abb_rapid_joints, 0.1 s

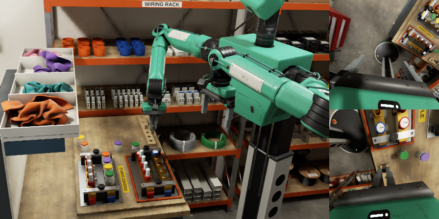R joints 24 89 -61 137 -120 66 -15, 302 -388 154, 1 0 -100, 94 -35 0, 13. L joints 106 43 -83 129 110 -96 88, 400 140 465, 0 0 -100, 0 -100 0, 110. Torso joints 841. Base. Camera 1224 999 1039, -52 -74 -43, -83 55 6
T_ROB_R: MoveAbsJ [23.5,88.8,-61.1,137.2,-120.5,65.9,-14.9], vmax, fine, tool0;
T_ROB_R: g_MoveTo 12.6;
T_ROB_L: MoveAbsJ [106.0,42.9,-83.0,128.9,110.4,-96.3,87.8], vmax, fine, tool0;
T_ROB_L: g_MoveTo 110.0;
Set_torso [840.6];
Set_base [0.0,0.0,0.0];

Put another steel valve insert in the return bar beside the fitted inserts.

T_ROB_R: MoveAbsJ [26.4,78.3,-58.9,137.8,-121.7,77.1,-9.8], vmax, fine, tool0;
T_ROB_R: g_MoveTo 0.1;
T_ROB_L: MoveAbsJ [105.9,42.9,-83.0,128.8,110.4,-96.3,87.8], vmax, fine, tool0;
